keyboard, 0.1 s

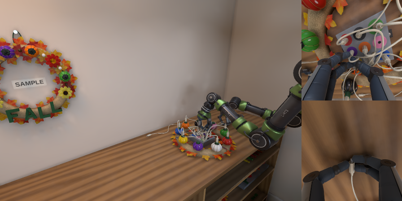R 600 631 1208, -2 100 4, 34 4 -94, 7, tips 0 -13 128, 12 9 130, -12 12 130. L 369 552 996, 16 98 9, -98 17 -5, 0, tips 0 2 143, 12 -11 147, -12 1 144. Base. Camera 630, -1 31 95, 100 3 0

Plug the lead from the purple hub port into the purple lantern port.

R> x7 L> r1
